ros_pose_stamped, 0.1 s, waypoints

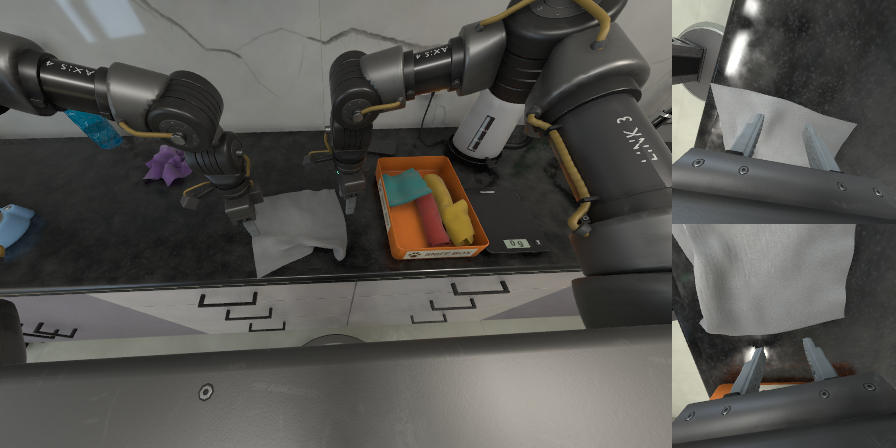R 500 -52 64, 0 0 -100, 98 19 0, 53. L 447 184 61, 0 -1 -100, 97 24 0, 55. Base. Head -3 56. Camera 121 -4 521, 56 -3 -83, -5 -100 0
right_pose: {position: {x: 0.5003, y: -0.0523, z: 0.0641}, orientation: {x: 0.637, y: 0.771, z: -0.002, w: 0.001}}
right_gripper: {position: 0.0526}
left_pose: {position: {x: 0.4474, y: 0.1836, z: 0.0609}, orientation: {x: 0.615, y: 0.788, z: -0.003, w: 0.002}}
left_gripper: {position: 0.0545}
base: {forward: 0.0000, left: 0.0000, turn_left: 0.000}
head: {pan: -0.054, tilt: 0.979}

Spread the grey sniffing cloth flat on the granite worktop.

right_pose: {position: {x: 0.4926, y: -0.0508, z: 0.0639}, orientation: {x: 0.637, y: 0.771, z: -0.002, w: 0.001}}
right_gripper: {position: 0.0436}
left_pose: {position: {x: 0.4476, y: 0.1845, z: 0.0597}, orientation: {x: 0.613, y: 0.790, z: -0.004, w: 0.001}}
head: {pan: -0.058, tilt: 0.978}
